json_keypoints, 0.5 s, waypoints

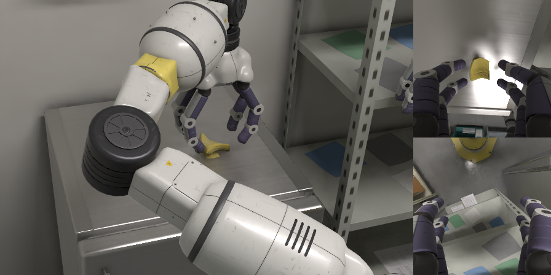R 571 0 1031, 0 0 -100, 17 99 0, 202, tips 29 -117 235, 29 116 235, -29 116 235, -29 -116 235. L 677 534 903, 0 0 -100, 26 -97 0, 87, tips 30 55 235, 29 -57 235, -29 -56 235, -29 57 234. Camera -634 766 1768, 82 -13 -55, -14 -99 3
{"right": {"points": [571.3, -0.1, 1151.1, 552.7, -109.4, 1031.1, 589.8, 109.2, 1031.1], "thumb": [29.5, -116.6, 234.6], "index": [29.5, 116.4, 234.7], "middle": [-29.5, 116.4, 234.7], "ring": [-29.5, -116.4, 234.7]}, "left": {"points": [677.4, 534.7, 1023.2, 691.2, 482.9, 903.3, 663.5, 586.0, 903.1], "thumb": [29.8, 55.4, 234.9], "index": [29.5, -57.0, 234.5], "middle": [-29.5, -56.3, 234.7], "ring": [-29.5, 57.4, 234.4]}}

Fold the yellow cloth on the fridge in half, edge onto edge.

{"right": {"points": [571.3, -0.1, 1151.0, 552.7, -109.4, 1031.0, 589.8, 109.2, 1031.0]}, "left": {"points": [677.8, 534.5, 1050.1, 691.1, 483.7, 930.1, 663.8, 585.5, 930.2], "thumb": [29.8, 55.3, 234.9], "index": [29.5, -55.7, 234.5], "middle": [-29.5, -55.3, 234.7], "ring": [-29.5, 56.1, 234.3]}}
